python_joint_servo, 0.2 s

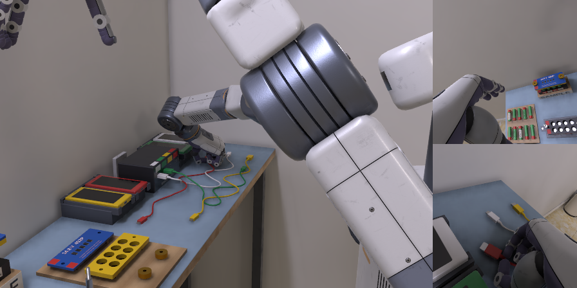R joints -51 119 0 42 105 -86 142, 335 -837 793, 5 -32 -95, -99 -15 0, 0, tips 18 36 103, 19 54 105, 6 44 70, -10 40 62, -21 40 56. L joints 143 -14 -85 20 94 -105 35, 529 -49 1260, 0 0 -100, -100 0 0, 96, tips 15 12 123, 21 -106 124, 4 -106 125, -13 -107 122, -28 -104 102. Torso joints 466. Base. Camera 364 593 1337, -3 -95 -32, -100 4 0
right.servo_j([-0.897, 2.069, -0.004, 0.730, 1.841, -1.503, 2.477])
right.gripper.move(0.000)
right.move_thumb(0.018, 0.036, 0.103)
right.move_index(0.019, 0.054, 0.105)
right.move_middle(0.006, 0.044, 0.070)
right.move_ring(-0.010, 0.040, 0.062)
right.move_little(-0.021, 0.040, 0.056)
left.servo_j([2.497, -0.237, -1.483, 0.352, 1.647, -1.834, 0.612])
left.gripper.move(0.096)
left.move_thumb(0.015, 0.012, 0.123)
left.move_index(0.021, -0.106, 0.124)
left.move_middle(0.004, -0.106, 0.125)
left.move_ring(-0.013, -0.107, 0.122)
left.move_little(-0.028, -0.104, 0.102)
torso.move(0.466)
base.move(0.000, 0.000, 0.000)

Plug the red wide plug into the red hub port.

right.servo_j([-0.950, 2.071, 0.022, 0.678, 1.860, -1.501, 2.446])
right.move_thumb(0.018, 0.039, 0.104)
right.move_index(0.019, 0.052, 0.105)
right.move_middle(0.006, 0.044, 0.068)
right.move_ring(-0.010, 0.040, 0.060)
right.move_little(-0.021, 0.040, 0.054)
left.servo_j([2.498, -0.247, -1.484, 0.335, 1.646, -1.834, 0.604])
